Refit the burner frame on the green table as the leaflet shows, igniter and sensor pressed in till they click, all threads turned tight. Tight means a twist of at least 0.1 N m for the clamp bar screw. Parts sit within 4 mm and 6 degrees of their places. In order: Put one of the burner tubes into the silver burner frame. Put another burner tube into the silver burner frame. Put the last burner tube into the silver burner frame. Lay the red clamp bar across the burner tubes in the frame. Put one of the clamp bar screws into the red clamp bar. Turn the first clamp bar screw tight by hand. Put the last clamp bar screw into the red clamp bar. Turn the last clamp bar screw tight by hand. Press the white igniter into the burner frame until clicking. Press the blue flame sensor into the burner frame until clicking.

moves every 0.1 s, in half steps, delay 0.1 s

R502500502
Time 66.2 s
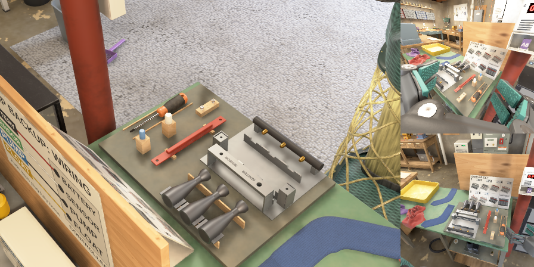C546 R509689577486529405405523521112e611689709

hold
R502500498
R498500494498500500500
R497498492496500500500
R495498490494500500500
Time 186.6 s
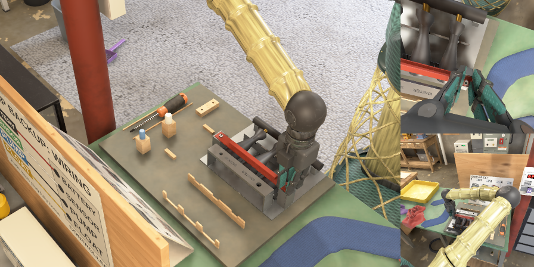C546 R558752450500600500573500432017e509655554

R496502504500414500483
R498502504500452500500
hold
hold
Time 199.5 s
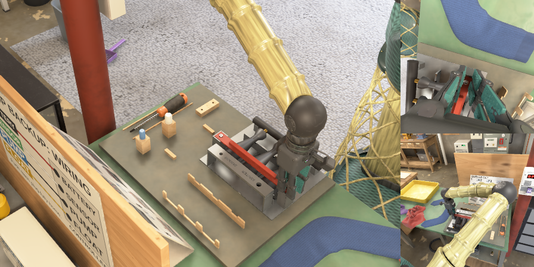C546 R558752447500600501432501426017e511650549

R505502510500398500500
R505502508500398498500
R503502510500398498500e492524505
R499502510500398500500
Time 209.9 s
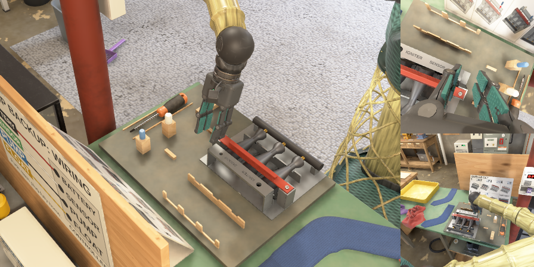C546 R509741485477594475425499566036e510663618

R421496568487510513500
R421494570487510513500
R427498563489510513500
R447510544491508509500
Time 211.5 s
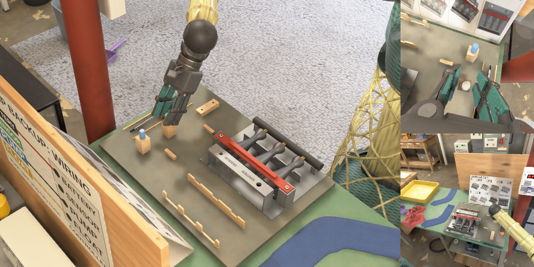C546 R482752507462585465433500574036e521694648

R502500502500500500464
hold
hold
hold
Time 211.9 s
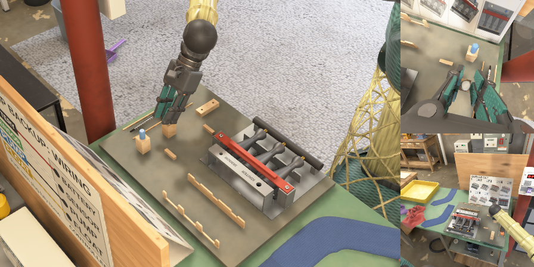C546 R482752507462586465433500574019e521694648

hold
hold
R502454500
R504410500
R508406497
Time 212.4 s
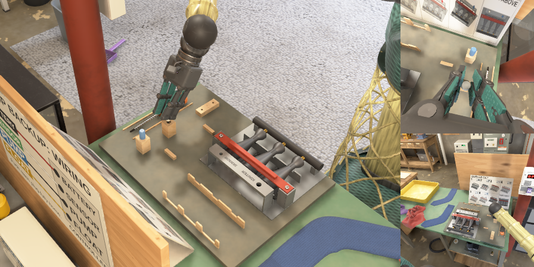C546 R481746507462585465433500574019e521694648

R513428491
R522452480
R532472468
R552486452
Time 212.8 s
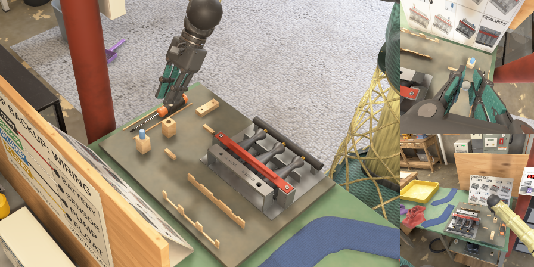C546 R485732504462586465433500574019e520690646

R567494437
R573500429
R576502427e469406403
R576502427e472416394
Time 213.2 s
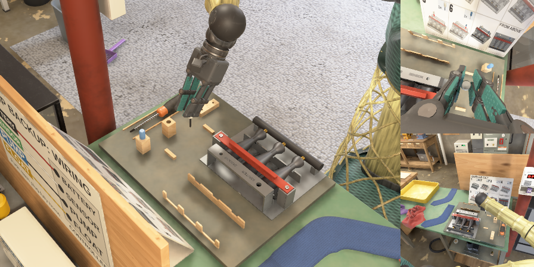C546 R499731490461585466433499574019e514674633

R578502426
R578502426
R576502427
R576500427
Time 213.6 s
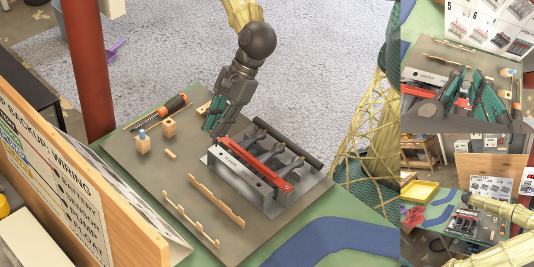C546 R515731473461585465433499574019e509657611

R576500425
R576502427
R571502431
R556506446
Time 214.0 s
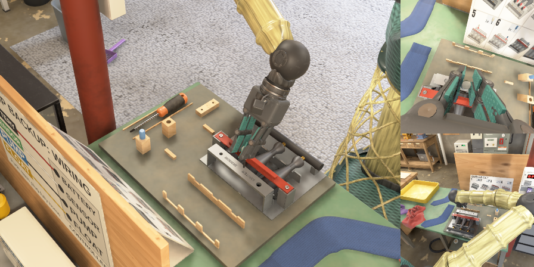C546 R532732456461586465433500574019e509644585

R539512465
R519508483
R506504494
hold
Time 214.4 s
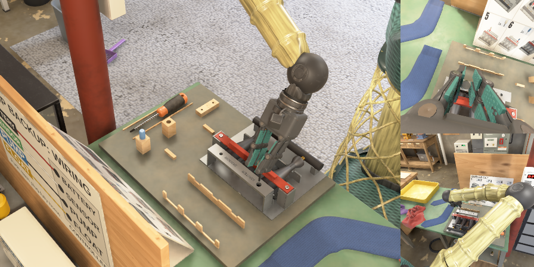C546 R539733449462585465433500574019e511639571

R502500502
hold
hold
R502510502
R502518502
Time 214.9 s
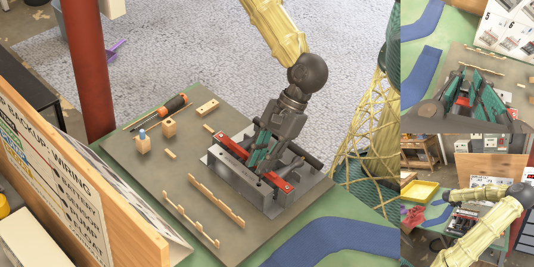C546 R539733449462585465433500574019e511640570

R502522502
R502520502
R502512502
hold
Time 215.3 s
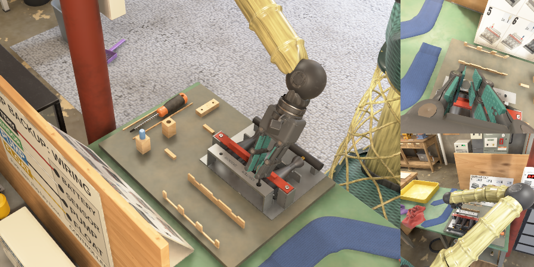C546 R539738449462585465433500574019e511641569

hold
hold
R502518500e495518486
R502534500
R502536500
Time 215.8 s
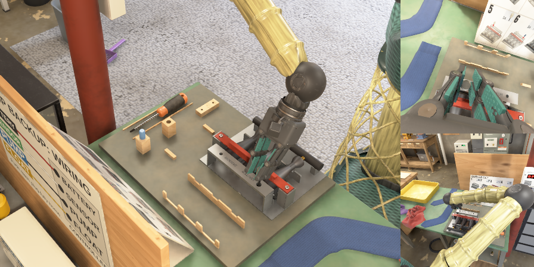C546 R539741449462586465433500574019e510643569

R502528502
R502524502
R502520502
R502520502
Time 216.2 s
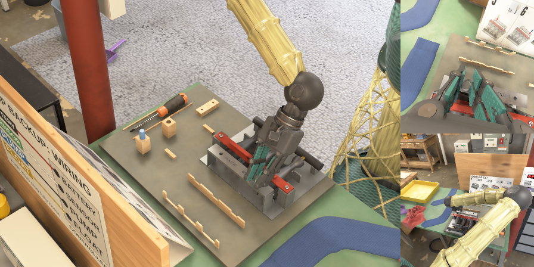C546 R539747449461585465433500574019e509646566

R502524502
R502524502
hold
R502516502
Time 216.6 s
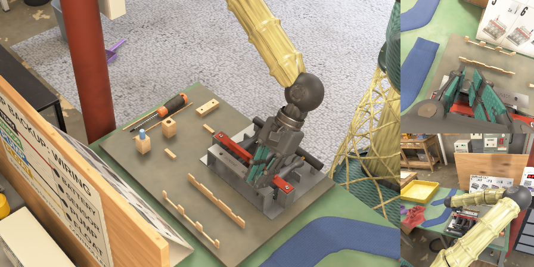C546 R539747449461585464433500574019e509646566

R502508502
R502500502
R502494502
R502492502
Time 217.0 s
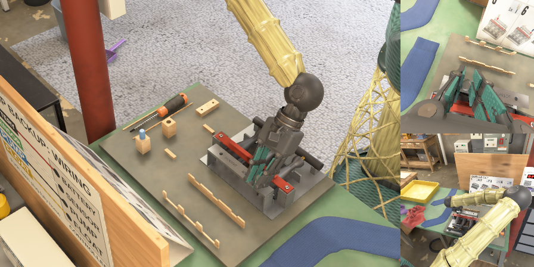C546 R539747449461585465433500574019e509646566

hold
hold
R502492502500500500517
hold
hold
